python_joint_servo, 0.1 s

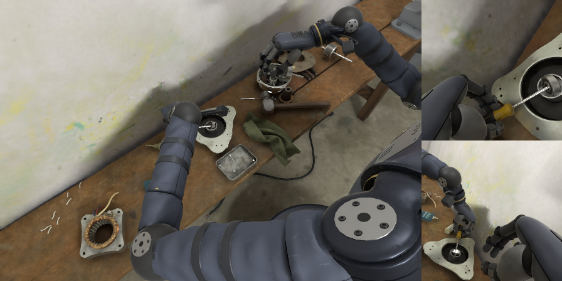R joints 15 29 -12 122 65 -65 -9, 480 -90 203, 15 48 -87, 64 62 46, 10, tips 15 34 125, 24 60 126, 7 59 126, -10 40 66, -22 39 60. L joints 51 40 -68 95 35 -57 31, 593 160 47, 7 12 -99, -91 42 -1, 13, tips 15 -32 124, 24 -60 125, 7 -61 125, -10 -43 56, -22 -42 51. Torso joints 628. Base. Camera 137 405 783, 41 -33 -85, -66 -75 -3
right.servo_j([0.263, 0.500, -0.212, 2.137, 1.126, -1.139, -0.164])
right.gripper.move(0.010)
right.move_thumb(0.015, 0.034, 0.125)
right.move_index(0.024, 0.060, 0.126)
right.move_middle(0.007, 0.059, 0.126)
right.move_ring(-0.010, 0.040, 0.066)
right.move_little(-0.022, 0.039, 0.060)
left.servo_j([0.887, 0.693, -1.194, 1.660, 0.614, -1.002, 0.541])
left.gripper.move(0.013)
left.move_thumb(0.015, -0.032, 0.124)
left.move_index(0.024, -0.060, 0.125)
left.move_middle(0.007, -0.061, 0.125)
left.move_ring(-0.010, -0.043, 0.056)
left.move_little(-0.022, -0.042, 0.051)
torso.move(0.628)
base.move(0.000, 0.000, 0.000)

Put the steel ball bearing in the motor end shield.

right.servo_j([0.264, 0.500, -0.213, 2.136, 1.128, -1.139, -0.166])
right.gripper.move(0.011)
right.move_thumb(0.015, 0.033, 0.124)
right.move_index(0.023, 0.059, 0.126)
right.move_little(-0.021, 0.039, 0.060)
left.servo_j([0.891, 0.693, -1.192, 1.663, 0.617, -1.008, 0.540])
left.gripper.move(0.000)
left.move_thumb(0.018, -0.056, 0.115)
left.move_index(0.022, -0.049, 0.121)
left.move_middle(0.006, -0.048, 0.119)
left.move_little(-0.021, -0.041, 0.052)
